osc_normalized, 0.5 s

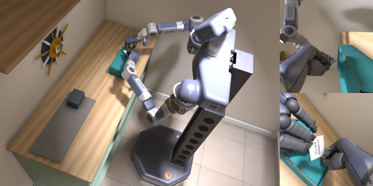R 500 -320 109, 6 -6 -100, 97 22 5, 0, tips 13 43 123, 22 51 125, 4 53 126, -12 51 122, -28 53 110. L 475 -236 124, 62 -60 -51, 48 80 -36, 0, tips 13 -46 123, 21 -51 126, 3 -50 125, -12 -47 122, -27 -49 109. Base. Camera 192 903 1234, 8 -62 -78, -94 -31 14

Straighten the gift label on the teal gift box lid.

[0.000, 0.000, 0.000, 0.000, 0.000, 0.000, 1.00, 0.000, 0.000, 0.000, 0.000, 0.000, 0.000, 0.000, 0.000, 0.000, 0.000, 0.000, 0.000, 0.000, 0.000, 0.000, -0.002, -0.001, -0.006, 0.000, 0.000, 0.000, 1.00, -0.003, 0.003, -0.005, 0.001, -0.001, -0.003, 0.000, 0.007, -0.001, 0.000, 0.000, 0.000, 0.000, 0.000, 0.000, 0.000, 0.000, 0.000]
